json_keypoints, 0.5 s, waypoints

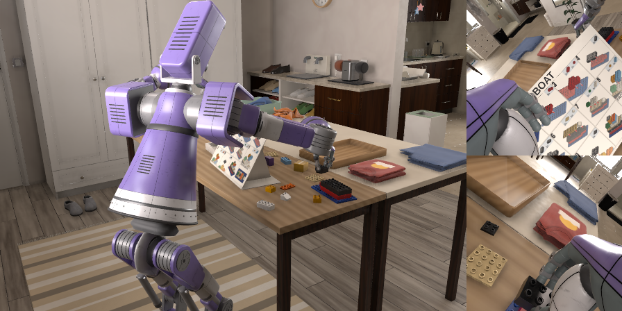R 607 -325 893, 0 1 -100, 88 -47 0, 26, tips 15 27 124, 24 68 125, 6 68 125, -10 44 55. L 610 223 1113, 0 0 -100, -51 86 0, 46, tips 15 -17 124, 23 -78 125, 6 -78 125, -10 -41 66. Base. Camera -1073 -834 1498, 83 47 -30, 48 -88 -3
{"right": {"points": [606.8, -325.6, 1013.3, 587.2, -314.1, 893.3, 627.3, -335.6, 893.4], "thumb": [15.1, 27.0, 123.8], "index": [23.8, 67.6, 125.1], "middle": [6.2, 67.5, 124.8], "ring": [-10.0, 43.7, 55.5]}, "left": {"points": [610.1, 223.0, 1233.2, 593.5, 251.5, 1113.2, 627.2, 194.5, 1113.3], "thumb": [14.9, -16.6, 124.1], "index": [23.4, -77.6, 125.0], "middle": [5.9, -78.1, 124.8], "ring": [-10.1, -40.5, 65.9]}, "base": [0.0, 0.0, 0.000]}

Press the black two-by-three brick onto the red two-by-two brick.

{"right": {"points": [605.1, -335.1, 993.1, 593.8, -324.9, 873.1, 617.7, -344.5, 873.2], "thumb": [18.2, 56.9, 112.6], "index": [21.9, 51.8, 120.1], "middle": [5.1, 51.8, 118.7], "ring": [-10.0, 43.7, 55.4]}, "left": {"points": [610.2, 223.1, 1233.1, 593.6, 251.6, 1113.1, 627.4, 194.5, 1113.2], "thumb": [14.9, -16.3, 124.1], "index": [23.4, -77.7, 125.0], "ring": [-10.1, -40.6, 65.0]}, "base": [-0.1, -0.1, 0.000]}
